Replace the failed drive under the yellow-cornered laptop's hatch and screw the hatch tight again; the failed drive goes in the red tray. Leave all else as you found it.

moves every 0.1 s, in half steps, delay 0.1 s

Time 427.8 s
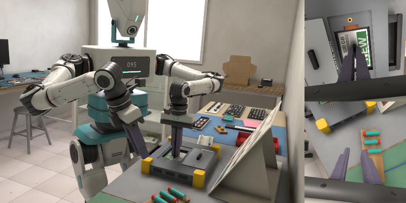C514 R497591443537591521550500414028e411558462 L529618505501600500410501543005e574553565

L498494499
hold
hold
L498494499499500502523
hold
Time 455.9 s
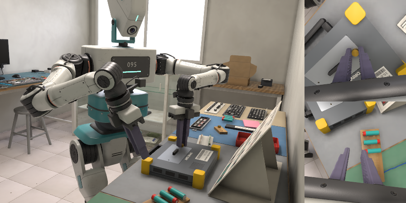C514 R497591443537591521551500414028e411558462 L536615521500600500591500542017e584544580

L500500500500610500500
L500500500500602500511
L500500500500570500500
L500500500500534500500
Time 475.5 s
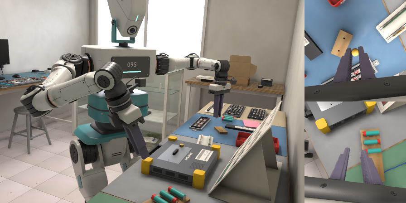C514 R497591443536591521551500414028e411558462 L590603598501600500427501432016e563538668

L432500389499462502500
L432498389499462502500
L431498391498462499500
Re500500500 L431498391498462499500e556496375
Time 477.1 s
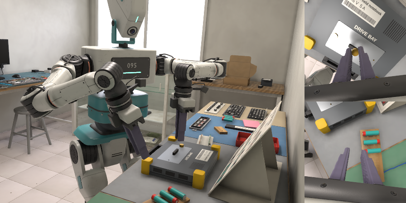C514 R497591443537591521551500414028e411559462 L530601502500600501533501406016e574536562

L466516439496480500500
L486528471497490498500
L498522492
L501508498499500502500
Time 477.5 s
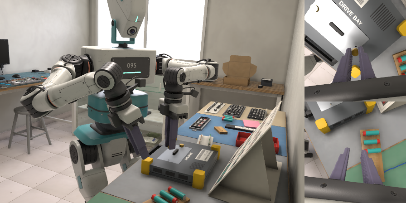C514 R497591443537591521551500414028e411559462 L521604489501600500547500412016e563537551

hold
hold
L500510500500490500500
L500522500500480500500
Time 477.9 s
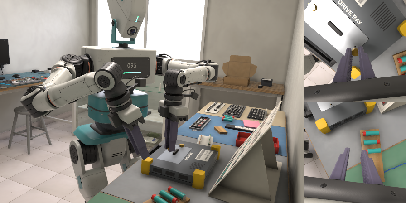C514 R497591443537591521551500414028e411559462 L521605488500600500547500412016e563538551

L498526499500478500500
L498524499500480500500
L498520499500486500500
L500518500
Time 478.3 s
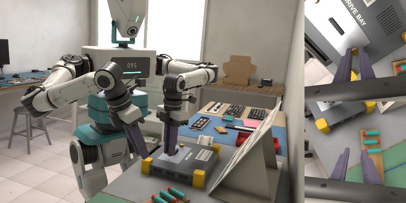C514 R497591443537591521551500414028e411559462 L521610488500600500560500420016e563541551

L500516500
L500514500
L500508500
hold
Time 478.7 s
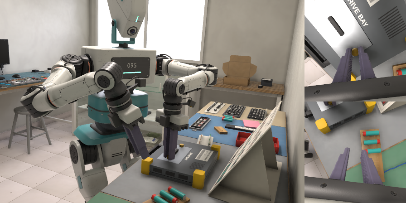C514 R497591443537591521551500414028e411559462 L521614488500600500562500422016e563542550

hold
L500502500500546500500
L500502500500592500500
L500502500500608500500
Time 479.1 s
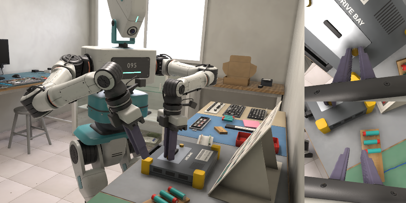C514 R497591443537591521551500414028e411559462 L521614488500600500542500409016e563542550

L500502500500610500500
L500502500500610500500
L500502500500610500500
L500502500500610500500
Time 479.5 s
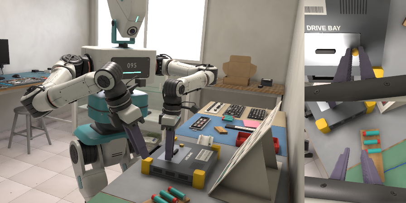C514 R497591443537591521551500414028e411559462 L521614488500600500463500407016e563542550

L500502500500610500500
L500502500500610500500
L500502500500610500500
L500502500500610500500
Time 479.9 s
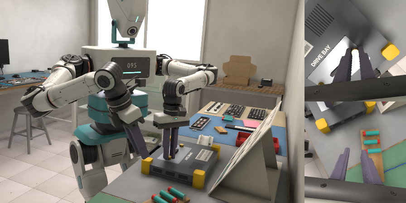C514 R497591443537591521551500414028e411559462 L521614488500600500406500465016e563542550

L500502500500610500500
L500502500500610500500
L498502499500610500500
L498502499500610500500
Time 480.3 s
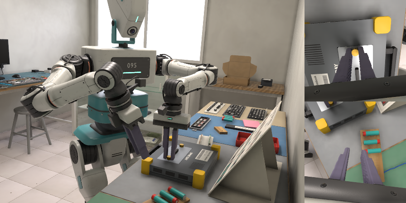C514 R497591443537591521551500414028e411559462 L521614488500600500411500545016e563542551

L498502499500610500500
L498502499500610500500
L498502499500610500500
L498502499500610500500
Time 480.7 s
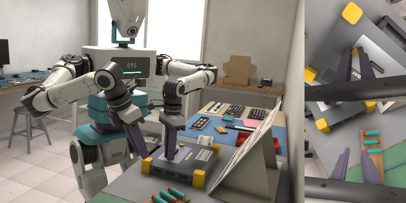C514 R497591443537591521551500414028e411559462 L521614488500600500472500596016e563542550

L498502499500610500500
L498502499500610500500
L497502501500610500500
L497502501500610500500
